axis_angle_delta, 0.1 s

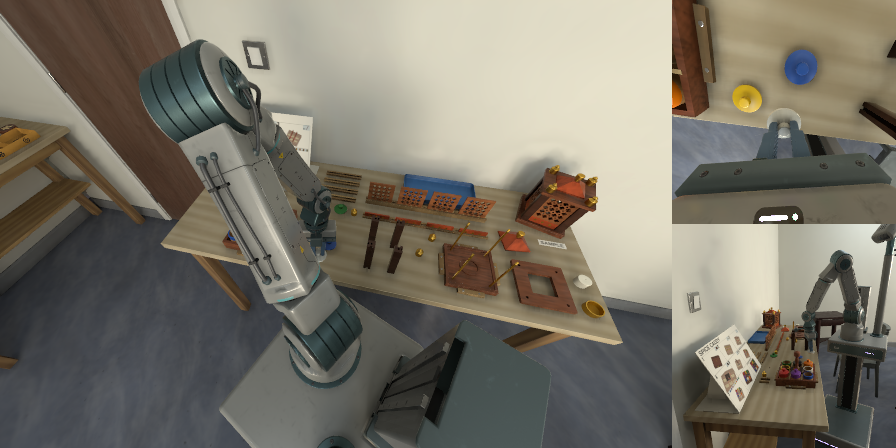R 251 -215 75, -6 9 -99, -80 -60 -1, 16. Base. Head -55 52. Camera -33 89 743, 36 -50 -79, -82 -58 0

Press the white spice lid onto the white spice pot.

position: 3.8 1.2 3.4; rotation: -0.13 0.17 -0.98 2.4; gripper: 0.0
base: 0.0 0.0 0.0
